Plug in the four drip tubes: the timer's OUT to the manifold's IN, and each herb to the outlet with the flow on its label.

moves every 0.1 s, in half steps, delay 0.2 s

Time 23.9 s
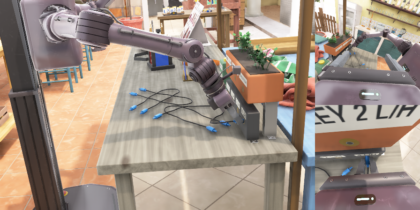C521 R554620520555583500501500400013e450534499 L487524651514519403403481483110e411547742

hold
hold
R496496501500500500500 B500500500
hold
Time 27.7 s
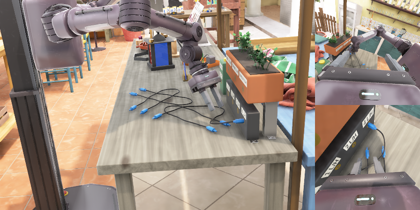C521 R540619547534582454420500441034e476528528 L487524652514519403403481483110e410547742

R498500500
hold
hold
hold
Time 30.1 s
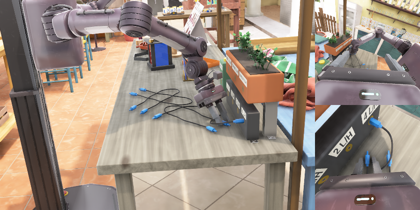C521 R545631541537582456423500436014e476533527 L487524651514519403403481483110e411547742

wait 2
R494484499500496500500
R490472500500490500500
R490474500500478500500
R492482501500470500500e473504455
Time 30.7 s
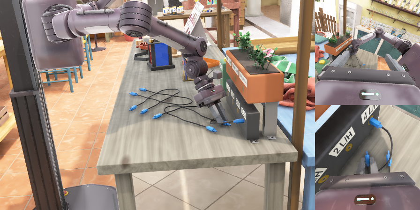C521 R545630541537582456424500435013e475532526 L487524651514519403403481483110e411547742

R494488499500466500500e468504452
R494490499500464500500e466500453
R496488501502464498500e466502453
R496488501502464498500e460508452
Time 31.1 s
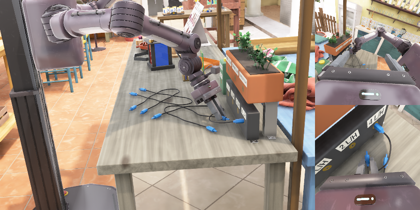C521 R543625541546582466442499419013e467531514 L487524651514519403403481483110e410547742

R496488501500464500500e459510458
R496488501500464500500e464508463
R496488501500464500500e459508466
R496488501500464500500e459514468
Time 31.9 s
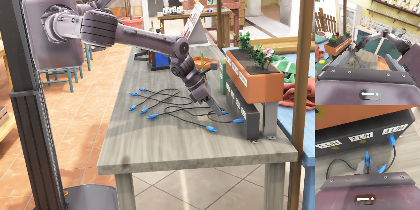C521 R542621542557582495491500400013e450534498 L487524651514519403403481483110e411547742

R511496506
R502498502500498500500
hold
hold
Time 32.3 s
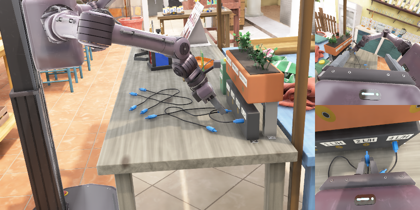C521 R545620543558582500499500400013e450534498 L487524651514519403403481483110e411547742

hold
hold
hold
hold
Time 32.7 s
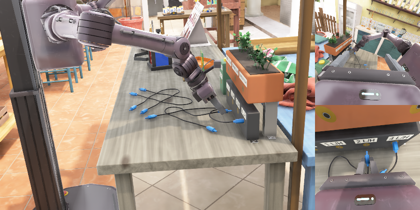C521 R545620543558582500500500400013e450534498 L487524651514519403403481483110e411547742

R510498500
R520498500500502500500
R520498500
R516498501
R514498500
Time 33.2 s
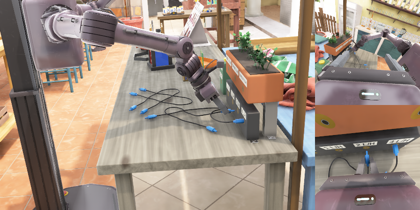C521 R548620542557582499499500400013e453534500 L487524651514519403403481483110e411547742

R514496500
R518496501
R526494501
R535492500
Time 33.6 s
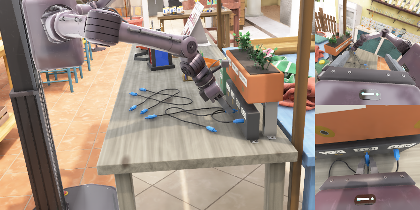C521 R551620542557582500499500400013e455533502 L487524651514519403403482483110e411547742

R536492500
R537492498
R535492498
hold
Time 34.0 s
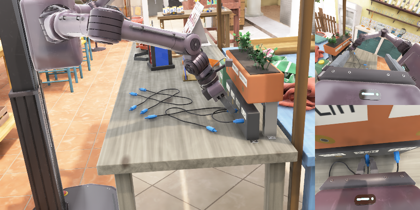C521 R553620542554584499499500400013e458533504 L486524651514519403403482483110e411547742

hold
R510494500
R494498499
R492498501
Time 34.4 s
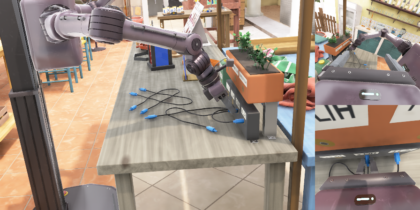C521 R553620542555583499499500400013e458533504 L487524651514519403403481483110e411547742

hold
hold
hold
R494496501500500500521
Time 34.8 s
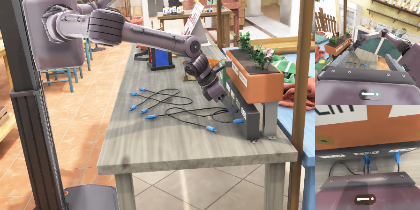C521 R553620542557582499499500400013e456534503 L488524651514519403403481482110e411547742

hold
hold
hold
hold
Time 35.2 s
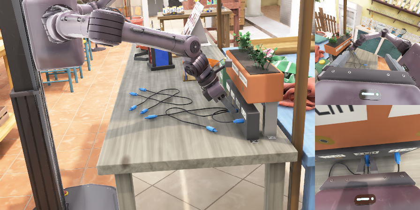C521 R553620542557582499499500400025e456534502 L487524651514519403403481483110e411547742

hold
R498496502
R482480501
R466462498500502498500
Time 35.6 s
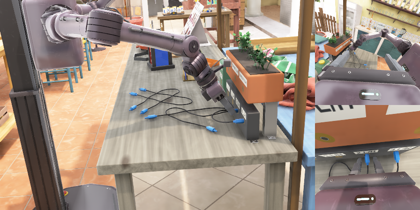C521 R552620542557582499499500400034e455534502 L487524651514519403403481483110e411547742

R462464497500512500500e486490489
R466474498500524502500e505484505
R470486499500532502500
R470492497500536502500
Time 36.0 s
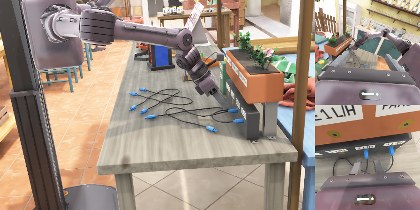C521 R545613542557582494490500401034e452531500 L487524651514519403403482483110e410547742

R470494497500536502500
R467498494500536502500
R467500494502536502500
R468502494502534502500
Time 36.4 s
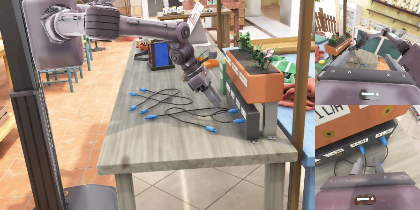C521 R539612541552583479463500407034e455530502 L487524651514519403403481483110e411547742

R469508492500536502500
R471510493500536502500
R471510493502534502500
R473512493502534500500e527490529
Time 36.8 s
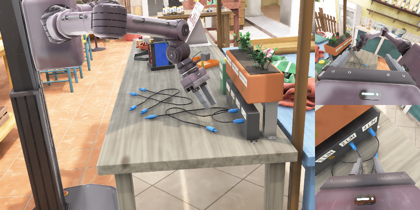C521 R533613540545584468442500418034e459530506 L487524651514519403403481483110e411547742

R477514492502532500500e527482531
R483514491500528502500
R490520488500522502500
R496522489502514500500
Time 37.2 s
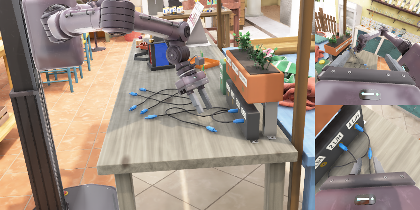C521 R528617538534584459423500437034e465528512 L487524651514519403403481483110e411547742

R499512494500506500500
R498504498500502500500
hold
hold
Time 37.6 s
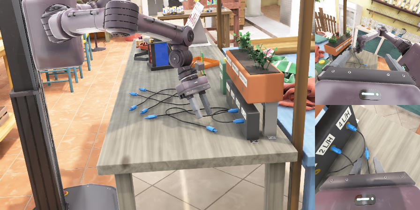C521 R528620536531585457418500442034e467529514 L487524651514519403403481483110e410547742

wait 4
R500498500
hold
hold
hold
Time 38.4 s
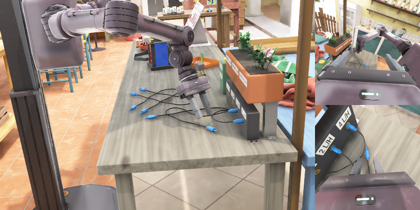C521 R528620536531585457418500442034e467529514 L487524651514519403403481483110e410547742

R498508498500498500492
R499518494
R499526492500498500500
R501530492500496500500
R501528494
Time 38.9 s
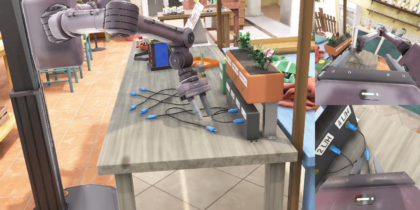C521 R528623536531585457419500441026e467531513 L487524651514519403403481483110e410547742

R501524496
R500518498
R501512496
R506506491
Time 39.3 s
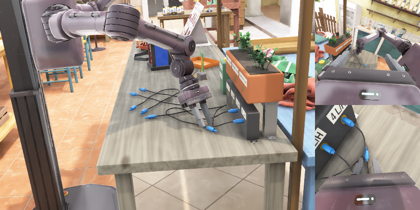C521 R529629534532585458420500440026e467533514 L487524651514519403403481483110e410547742

R509502485
R509500485
R508500489
R505500493
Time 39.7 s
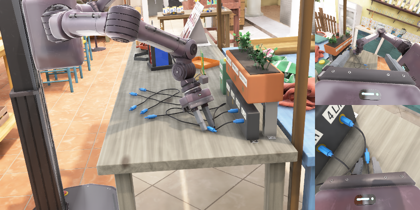C521 R531631532532585458420500440026e467534513 L487524651514519403403481483110e410547742

hold
hold
hold
hold
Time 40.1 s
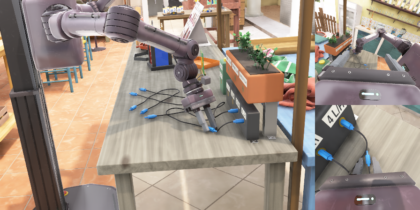C521 R532631531532585458420500440026e467534513 L487524651514519403403481483110e410547742

R498500500500500500474
hold
hold
hold
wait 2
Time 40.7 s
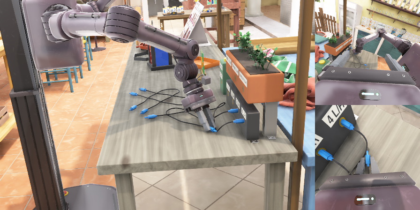C521 R532631531532585458420500440013e467534513 L487524651514519403403481483110e411547742

hold
hold
R488480508
R477460516500496500500
R478446512500486498500
